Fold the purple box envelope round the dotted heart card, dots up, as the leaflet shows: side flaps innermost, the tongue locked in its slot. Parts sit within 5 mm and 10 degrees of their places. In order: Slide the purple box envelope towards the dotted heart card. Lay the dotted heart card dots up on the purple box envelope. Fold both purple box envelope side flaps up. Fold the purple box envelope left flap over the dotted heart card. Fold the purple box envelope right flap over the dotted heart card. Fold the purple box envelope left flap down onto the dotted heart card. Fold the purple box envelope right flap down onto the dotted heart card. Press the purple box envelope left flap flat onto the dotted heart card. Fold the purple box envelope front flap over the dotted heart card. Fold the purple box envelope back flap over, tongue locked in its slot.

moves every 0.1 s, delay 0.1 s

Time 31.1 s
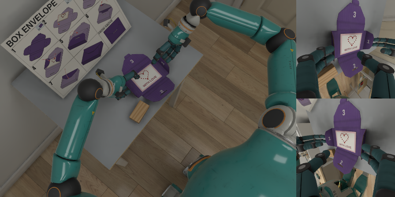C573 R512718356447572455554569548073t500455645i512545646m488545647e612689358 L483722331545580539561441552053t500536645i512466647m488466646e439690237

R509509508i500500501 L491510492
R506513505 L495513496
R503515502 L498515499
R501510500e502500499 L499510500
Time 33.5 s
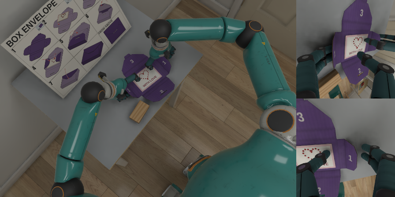C573 R510731360502600504576496565073t500455645i512545647m488545647e583683361 L484729332545581538561441552053t500536645i512466647m488466646e441693238

R501504500 L503497503
R501504500501500499500 L502496502m500501501
L502495503
L503494503500501500500
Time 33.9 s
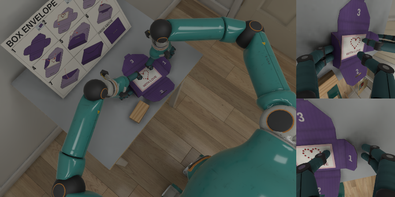C573 R510731360502600504576496565073t500455645i512545647m488545647e583683361 L486729334545581538561441552054t500536645i512464647m488464646e442693239

Rt500499501 L504494503500502500500i500502499
L504495503500503500500i500503499m500503499
L505497504500503500500
L506498505500503500500
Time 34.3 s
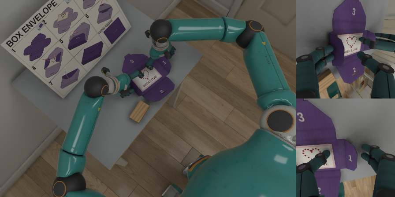C573 R510731360502600504576496565073t500455645i512545647m488545647e583683361 L487726335546581537563441551054t500536645i512464646m488465647e443691241

L505499504500503500500m500502500
L502500502500502499500m500501500
Li500503500m500500501
L496501498500496500500m500499500
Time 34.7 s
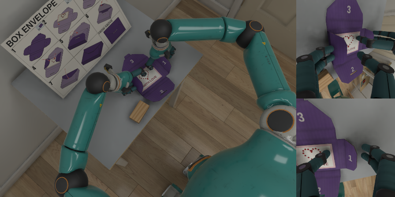C573 R510731360502600504576496565073t500455646i512545647m488545647e583683361 L489725336547581535565441548053t500536645i512465646m488466646e444691244

L493501496500493500500
L491502494500495500500i500502501
L491502493499498501500
R501500500t500498500 L495502494496500505500i500499500
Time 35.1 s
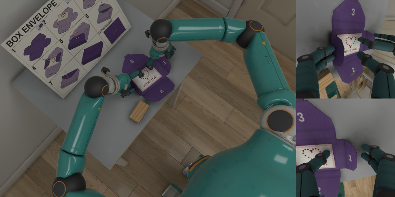C573 R510731360502600504576496565073t500455646i512545647m488545647e583683361 L487726334545581538561441552052t500536645i512467646m488466647e442691240

R501495500500500500500 L499502497492500509500
R502494500496500505500t500499500 L502501498489500512500i500498500
R504494501491500510500t500501500 L503502497488500513500
R505496500489499512500 L504502498489500514500
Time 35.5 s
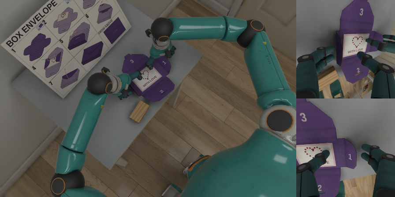C573 R510730360499600501576500565074t500453646i512545647m488545647e585683361 L485727332535589529568455558053t500536645i512466647m488466646e443686244

R504496499489499513500 L503503499489500514500
R504496499489500514500 L503503498488500513500
R504497500488500514500e529501498 L504504498488500513500
R504498499488500514500 L505504499489500513500
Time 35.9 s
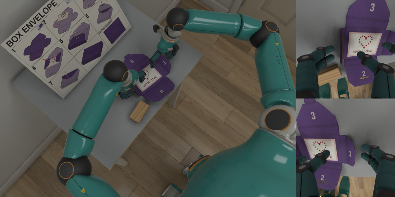C573 R512728359480597485573526563073t500454646i512545647m488545647e597684361 L486728331515598513574480564053t500536645i512466647m488466646e449678254

R503498499488500514500 L505505499489500513500
R503498498488500514500 L504504500489500513500
R503499498488500513500 L504505500490500512500
R502499498489500513500 L503507500494500507500
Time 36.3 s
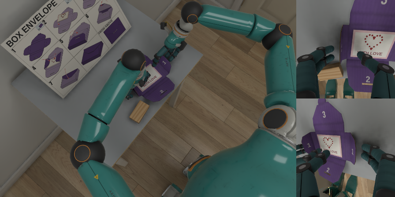C573 R513726358460586467565551556073t500454646i512545647m488545647e608686359 L488730330495600496576506565053t500536645i512466647m488466646e460674264

R500499498490500512500 L501509500
R495500494494500507500 L499507499
R491501491 L499505499
R489501491
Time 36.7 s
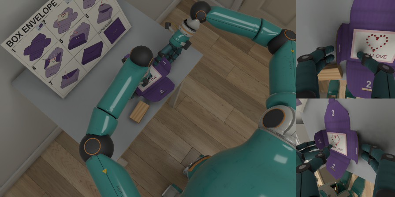C573 R512725357447573456555568548073t500454646i512545647m488545647e613691357 L488732330489599491575514564052t500535645i512466647m488466646e464673267

R490500493 Lt500501501
R494499496m500499500
R497498497m500499500
R497497498
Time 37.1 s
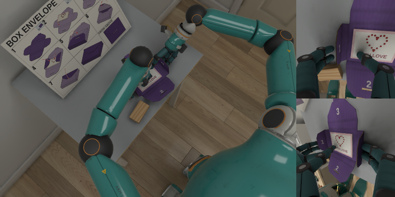C573 R509725354447573456555568548074t500454646i512545647m488545647e611692358 L488732330490599492575513564052t500535645i512466647m488466646e464673267

R497496498i500498499 Lt500502501
R497495498500501500500m500498500
R496494497500502501500
R495494497499503501500i500498500m500497500
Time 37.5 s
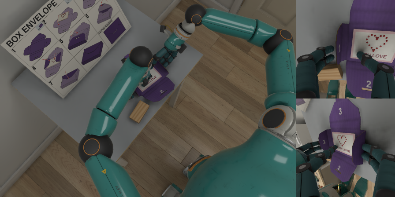C573 R508724353447573457556568548074t500454646i512545646m488546647e610691358 L488732330490599492575513564052t500535645i512466647m488466646e463673266

R495496497499503500500 Lt500503501
R494498496500503500500m500496500
R494500496500503500500
R496500498i500500501m500496500
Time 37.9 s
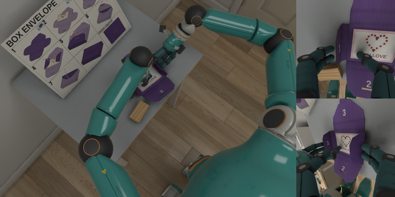C573 R506721351445573459557568545073t500454646i512544646m488545646e610691358 L488732330490599492575513564052t500535645i512466647m488466646e463673266

Ri500501500 Lt500503501
hold
hold
R496500511498499499500
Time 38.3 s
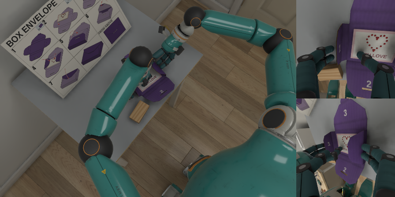C573 R505721351445573460558568544073t500454646i512544647m488545646e610691358 L488732330490599492575513564052t500535645i512466647m488466646e463673266

R492498520497497498500
R487493518497495498500 Lt500503501
R484489511498495498500
R487493504499498498500
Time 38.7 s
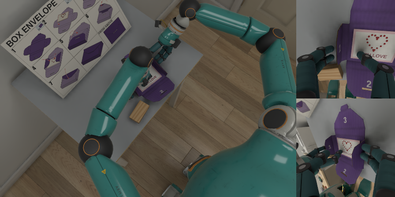C573 R502720357448573455558569544072t500454646i512545646m488543646e602691359 L488732330490599492575513564052t500535646i512466647m488466646e463673266

R491499499499500498500m500500501
R493503497499500497500
R493504497498500496500m500501500
R493505498496500495500 L500500500t500504501
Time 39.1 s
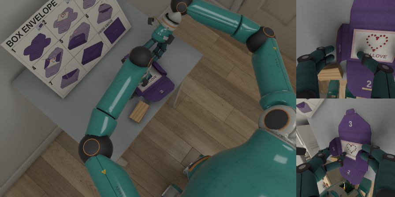C573 R497718357452574452559567544072t500454646i512545646m488543647e595691360 L488732330490599492575513564052t500535646i512466647m488466646e463673266

R493506499495500494500 L499496499500500500500
R494506500494500493500m500501500 L499493500505501496500
R495505500495500493500m500502500 L497491500509501492500t500498499
R496504499497499495500 L495492499512501490500
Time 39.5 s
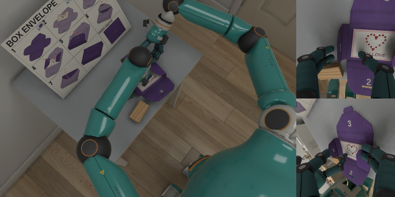C573 R495721356459574447565565539072t500454646i512545646m488543647e587691360 L488730330492600495576509564056t500539647i512466647m488466646e461673265

L496492499513501489500
Rm500502500 L497492499513501488500t500499500
L497493499513501488500
L497493500513501488500
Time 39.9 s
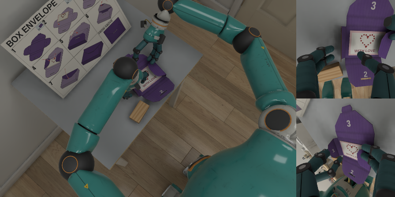C573 R494722356463574444568563538073t500454646i512544646m488544647e584691360 L487727330509599513576485563053t500536646i512466647m488466646e450676255

L497494501513501488500
Rm500502500 L498495501513501488500
L498495501513501489500
L498495501513501489500
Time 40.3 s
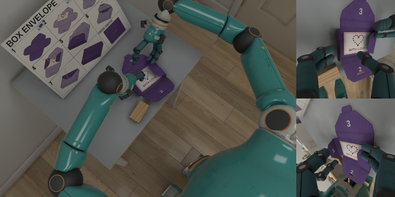C573 R494722356463574444568563538073t500454646i512544646m488544647e584691360 L486724331526591532572459556053t500536646i512466647m488466646e442682244

L499496501512501491500
Rm500502500 L503497501512501498500
L508497502512501506500
Rm500502500 L511498503512500509500
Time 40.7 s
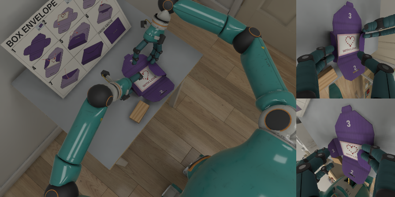C573 R494722356463574444568563538073t500454646i512544646m488544647e584691360 L487721332536580548568442545053t500536646i512466647m488466646e438689235

R500500500501500499500 L512499503512500509500
R497502499502498494500 L511501503512501508500
R495504498503495488500 L511502502512501507500
R494504496505493485500 L509503503508501504500
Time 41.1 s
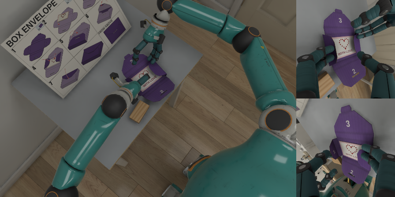C573 R494722356466576445570559540073t500454646i512544646m488544647e582690360 L492720333526574562576444534053t500536646i512466647m488465646e438691234

R494504495507493486500 L506504504503501500500
R496504495509493487500 L505505504501501499500
R497505495510492488500 L504505504501501499500
R497505494511492489500 L503505503
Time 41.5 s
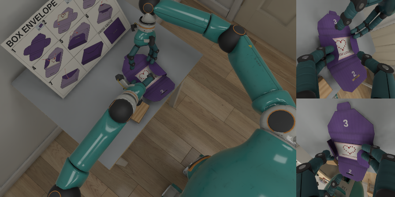C573 R492724354490587451575539553073t500454646i512544646m488545646e568685358 L495722335525569568578444528053t500536646i512466647m488466646e439694234

R497505494511492489500 L502504502
R497505494510493490500 L502502501
R498505495510493491500m500499500e483487494 L501501501
R499504496508494492500m500499500e486484495 Lm500500501
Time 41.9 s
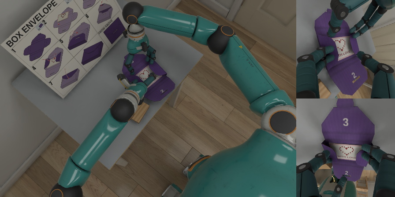C573 R491726352510593466573517566074t500454646i512544646m488546646e558681355 L496723336526569568578443528053t500536646i512466647m488466646e440695234

R499503497506496494500e489487496 L500499498500500499500t500495500i500505500m500504501
R499503498504498497500 L498492490497500498500m500505500
Rm500499500 L497486480494499496500t500494500i500505500m500506500
L499488471491499493500t500495499i500504499m500504499
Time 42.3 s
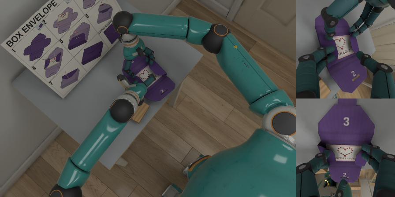C573 R491728350520595476569503572073t500454646i512544646m488545646e553676353 L496722334527570566577443529047t500532646i512469647m488469647e439694233

Rm500498500 L504495467488499491500t500488497i500510498m500510498
L510499466488500489500t500499500i500501500m500501500
L515501468490500487500t500503501
L520503471492499486500
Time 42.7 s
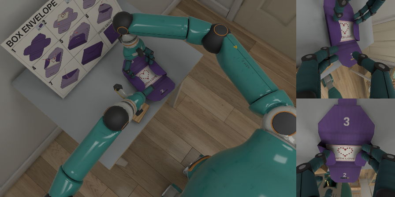C573 R491728350520595477569503572073t500454646i512544646m488545646e553676353 L498719320536575556568438539031t500524644i512476646m488476646e435691227

L525504477493499485500
L532507489492498487500m500499500
L537509501492498489500
Rt500501499 L532509508494498493500
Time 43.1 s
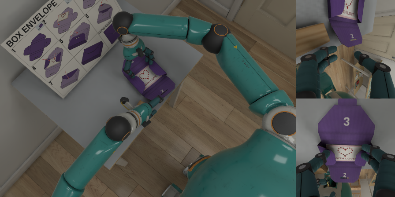C573 R491728350520595477569503572073t500454646i512544646m488545646e553676353 L509721310550572548553431549039t500529646i512472647m488473647e436697224

L522507510496498496500
Rm500499501 L511503507
hold
hold
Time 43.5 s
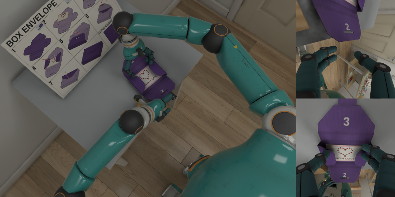C573 R491728350520595477569503572072t500455645i512544646m488544647e553676353 L520723313554571544547430554039t500529646i512472647m488472647e441701232

hold
Rt500500501
Rt500504500i500497500m500498499
R500502500t500512500i500491500m500492499
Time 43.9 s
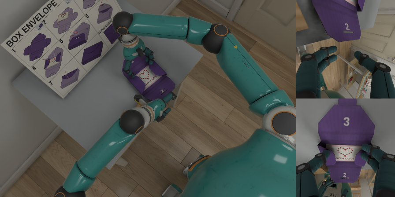C573 R491728350520595477569503572072t500455645i512544646m488544647e553676353 L519724313554571545547430554039t500529646i512472647m488472647e441701232

R500503500t500522497i500484499m500485498
R500503500t500531492i500476496m500476496
R500503500t500521494
R500503500t500487503i500506501m500506501
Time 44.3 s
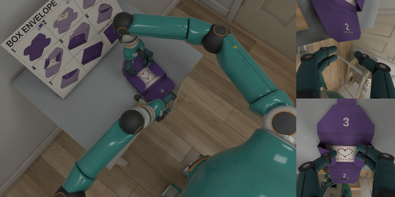C573 R491729350520595477569503572035t500476642i512529645m488529645e553676353 L519724313554571545547430554039t500529646i512472647m488472647e441701232

Rt500476506i500516503m500519503
Rm500520503
Rm500508501
Rm500501500
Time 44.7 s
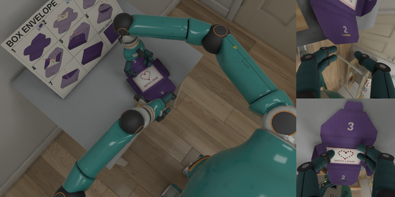C573 R491730350520595477569503572056t500464645i512535646m488537647e553677353 L519724313554571545547430554039t500529646i512472647m488472647e441701232

R500500500m500498500
R499499501t500496500i500505500m500503500 L499500499t500504500i500496500m500496500
R495495507499501502500t500494500i500507500m500505500 L495498495500501500500t500507500i500493500m500493500
R492491512499501504500m500505500 L489495490500503500500i500494500
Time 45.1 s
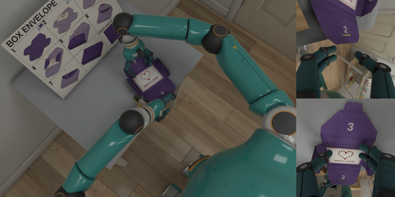C573 R491729351520595476569503572064t500459645i512539646m488540647e553677353 L519723313554571544547430554043t500531646i512470647m488471647e440701232

R493492512498503508500 L483492486500504500500
R496494510496504512500 L478491485500505501500t500501500
R499495508496505514500t500499500 L475492491501505503500
R499495506496505514500 L473493499502504506500
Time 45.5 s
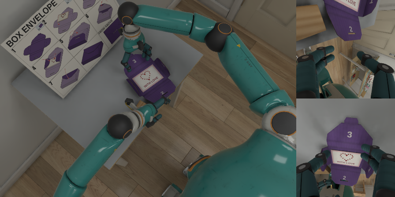C573 R488726356505596471571517568071t500455645i512544646m488544647e556676354 L511720307556572541551431551052t500535646i512466647m488466647e436698225

R500496505495505514500 L473494507502503507500
R500497504495505514500 L474495514502502508500
R501497504496505515500 L476497518502502508500
R501497505496505515500 L478499520501502507500
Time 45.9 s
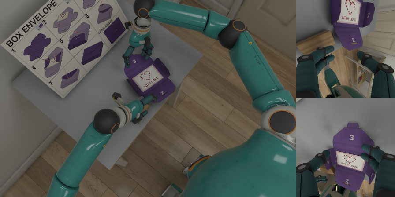C573 R487724358482592465571537561072t500455645i512544646m488544647e568679359 L499718311549576542561435546052t500535646i512466647m488466647e434693223

R500498504495505514500 L479501522499501504500
R500499504495505514500 L481503524498500502500
R500499504495505514500 L483506525498500501500
R500500504496505513500 L484507525497500500500
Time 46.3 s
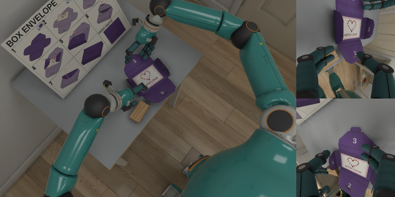C573 R486723360460583462565556552072t500455645i512544646m488544647e580684361 L490719321546580539565440546052t500535646i512466647m488466647e436690229

R500505503497504510500 L487511524497499499500
R500509502498502506500 L490514522498499499500
R501510501499501503500 L496516515
R500509500 L501514507499500500500
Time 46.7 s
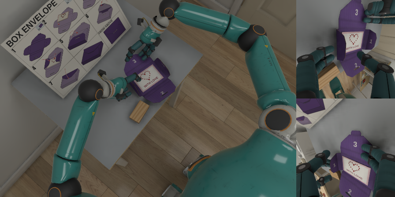C573 R486725361447575461559566546072t500455645i512544646m488544647e588689361 L484724331547580536564441549052t500535646i512466647m488466647e440690237

R500505499 L501508501
L500503500
Rm500502500
Rm500503500
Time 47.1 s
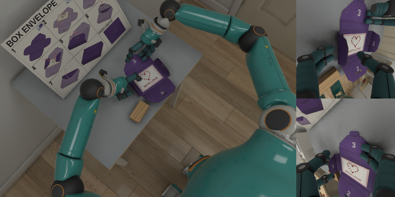C573 R486726361447575461559566546071t500455645i512543646m488542646e588690360 L485727332547581536564441549052t500535646i512466647m488466647e441692239

Ri500502501 L501500501
R500504499 L504501504
Ri500503501m500504501 L508502508500500501500
L507501507
Rm500505500 L505498505
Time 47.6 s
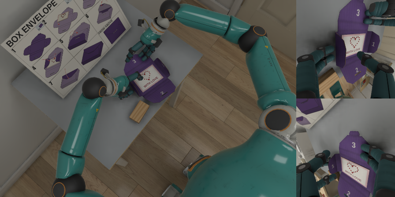C573 R486726361447575461559566547071t500455645i512542647m488542646e588690360 L487728333546581536565441549052t500535646i512466647m488466647e442692241

Ri500504500 L504497504
Ri500505500m500506500 L505498504
L505499504
Ri500505500 L504500504
